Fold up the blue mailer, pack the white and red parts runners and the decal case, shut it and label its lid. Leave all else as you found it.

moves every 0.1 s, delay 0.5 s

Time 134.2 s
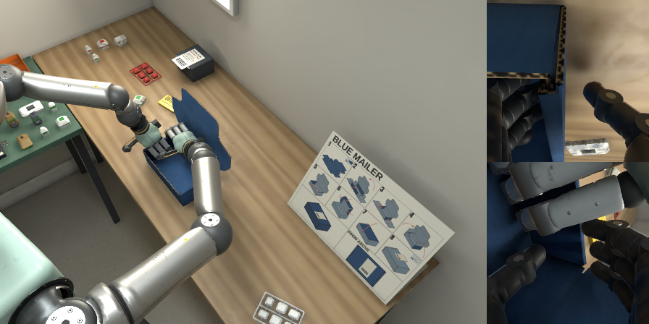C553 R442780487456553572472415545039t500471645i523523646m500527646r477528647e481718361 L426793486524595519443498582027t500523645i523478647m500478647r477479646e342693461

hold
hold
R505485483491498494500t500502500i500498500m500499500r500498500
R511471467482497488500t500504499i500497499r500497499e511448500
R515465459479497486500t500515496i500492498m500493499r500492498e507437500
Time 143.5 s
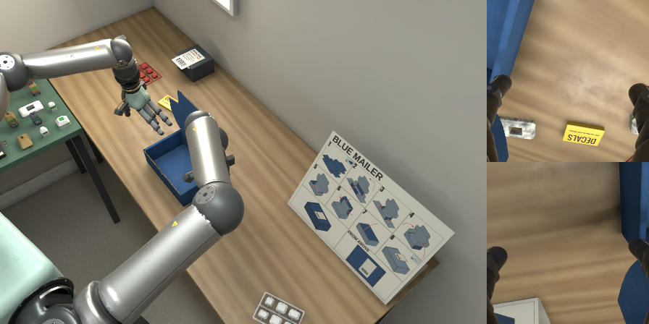C553 R483764422500600503452497588108t500436646i523602629m500561647r477602629e487672351 L410768499503600501411502546111t500567647i523399631m500438649r477399630e350680457

R538499460502511500500t500508500m500488488 L461501519500470497500t500494500m500511500
R537499460502511501500t500509499m500490486 L462501519501471497500t500494500m500505500
R537501459502511501500t500509496m500496493 L461502518500471498500t500494500m500506500
R538503460502511500500t500510493m500497495 L461501518500470498500t500493500m500506499
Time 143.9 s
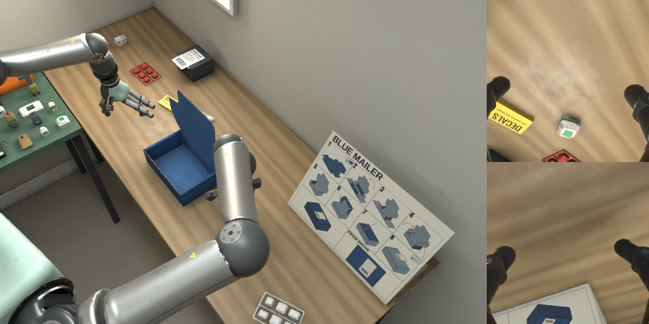C553 R499763405499600507467493594088t500443645i523602629m500548647r477602629e498671330 L393770508506600504400506501101t500560645i523397628m500441646r477402633e335681460

R537507461502510500500t500509490m500499498e503508470 L462501518500470498500t500492498m500509494
R536511461501510500500t500507492 L461502518501470498500t500491496m500510490
R533513464501510500500t500504494 L463501517501471498500t500491493m500510486e488504498
R531514467502509500500t500503495 L465501517500473498500t500493492m500504493e492502498
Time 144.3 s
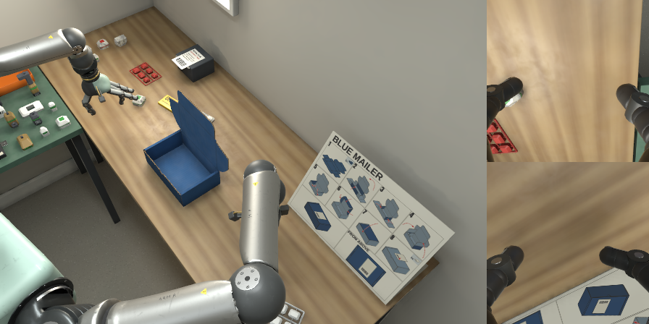C553 R516763387499600510484490598064t500451645i523602629m500533633r477602629e504673311 L377770517508599507410510457084t500554645i523397629m500451646r477402633e322683460

R521510477502506500500t500502495 L476500512500482498500t500494492m500504493
R509505489t500503499m500497500 L489500504500492499500m500502497
Rt500504501i500496503m500491497r500496503 Lt500498495
Rt500501499i500501500m500501500r500501500 Lt500499496
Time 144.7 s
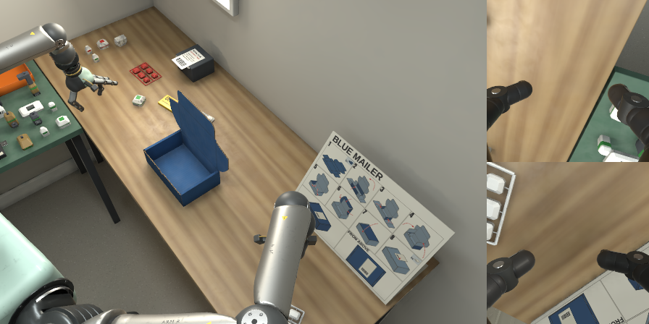C553 R532767370500599513499487599051t500463635i523602629m500531631r477602629e505678295 L360772525507599511439513422064t500545643i523397629m500463639r477402633e313687459

Lt500498496
Lt500496497i500501501m500503499r500496496
Ri500501499 Lt500496501i500504504m500508497r500498498
R499499500 L500499500t500500501i500500501m500499500r500496496
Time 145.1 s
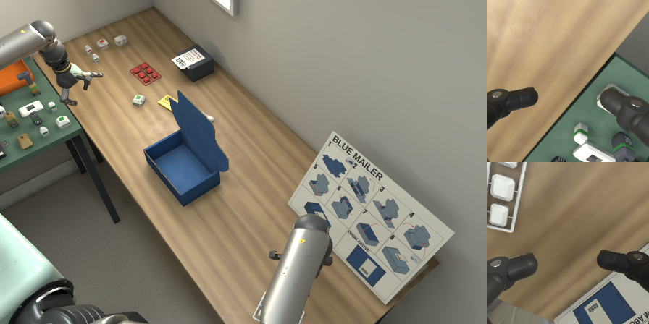C553 R539771362501599515506485599047t500466630i523602629m500530630r477602629e506682288 L352772530506599512459514410050t500537635i523397629m500468631r477402633e310688459

L500499500t500500499m500498501r500496496
R499499500 Lr500496496
hold
Lm500499500
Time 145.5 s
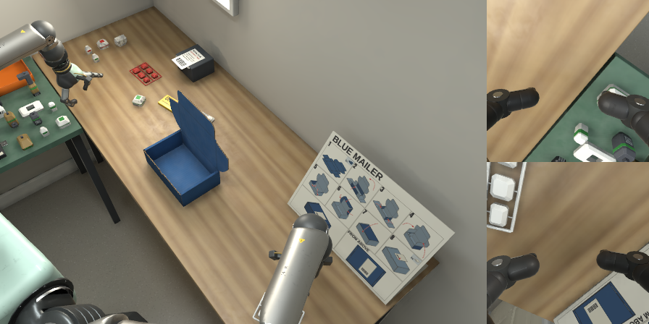C553 R539771362501599514506486599047t500467629i523602629m500531630r477603629e506682288 L352772530506599512458514410046t500534629i523397629m500470630r477402633e310688459

B500501499
L500499499 B501507495
Lr500496497 B503517487
B504529478
L497502501500500500500 B506540470
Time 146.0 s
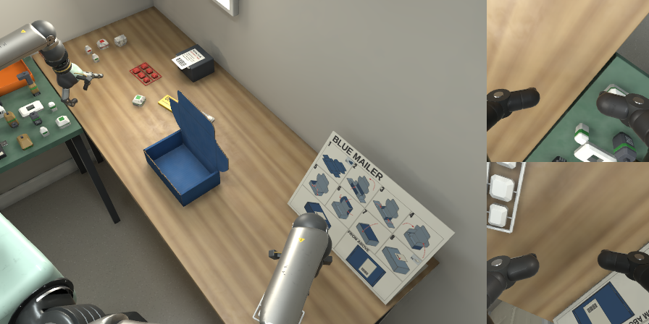C553 R539771363501599514506486599047t500467629i523602629m500532630r477603629e506681288 L352772530506599512458514410046t500533629i523398630m500469631r477403634e310688459

Lr500496496 B508549463
Lr500496497 B509555458
L500499500 B510561454
B511563452
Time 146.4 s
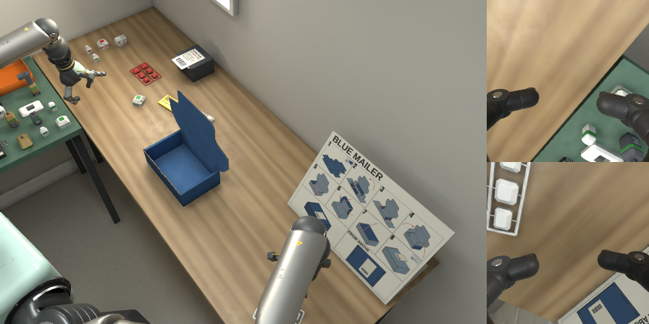C553 R537771361501599515509485598047t500467629i523602629m500532630r477603629e503681288 L355771533506599512456514411046t500533629i523398630m500469631r477402634e311688462

B512564450
B511561452
B510560454
B509553460
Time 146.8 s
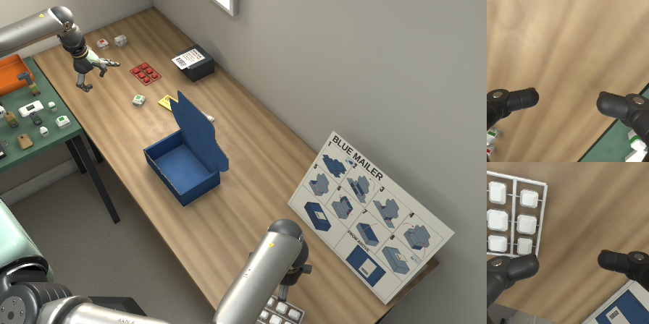C553 R525771358503599514520486597047t500467629i523602629m500532630r477603629e484681289 L364772551508599511446514417046t500533629i523398630m500469631r477400631e312688483

B508546465
B506536472
B504526479
B502515488
